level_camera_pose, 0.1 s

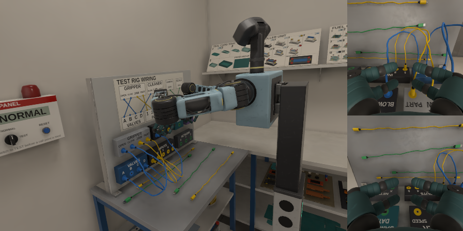R 81 328 1135, 0 100 0, -60 0 -80, 20, tips 19 -18 109, 19 18 109, -19 18 109, -19 -18 109. L -74 341 980, 0 100 0, -59 0 -81, 24, tips 19 20 109, 19 -20 109, -19 -20 109, -19 21 109. Base. Camera 602, -2 23 97, 100 8 0
R520582534500600500440500420020t500500500i500500500m500500500r500500500 L481585495500600500441500419024t500500500i500500500m500500500r500500500 B500500500

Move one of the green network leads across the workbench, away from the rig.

R520583534500600500437500422023t500498500i500502500m500502500r500498500 L482585495500600500444500417024r500501500
